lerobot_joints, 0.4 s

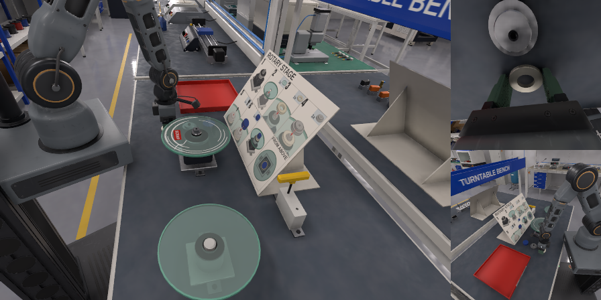R joints -4 28 138 -1 14 28, 354 19 14, 0 0 -100, -40 -92 0, 57. Torso joints 557. Base. Camera 51 -678 511, 50 60 -63, 80 -60 6
{"j1.pos": -3.8, "j2.pos": 28.1, "j3.pos": 138.1, "j4.pos": -1.0, "j5.pos": 13.9, "j6.pos": 28.5, "grip.pos": 61, "t1.pos": 557.1, "forward.pos": 0.0, "left.pos": 0.0, "turn_left.pos": 0.0}

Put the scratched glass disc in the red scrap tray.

{"j1.pos": -3.8, "j2.pos": 28.2, "j3.pos": 138.1, "j4.pos": -1.0, "j5.pos": 13.7, "j6.pos": 28.5, "grip.pos": 81, "t1.pos": 557.1, "forward.pos": 0.0, "left.pos": 0.0, "turn_left.pos": 0.0}
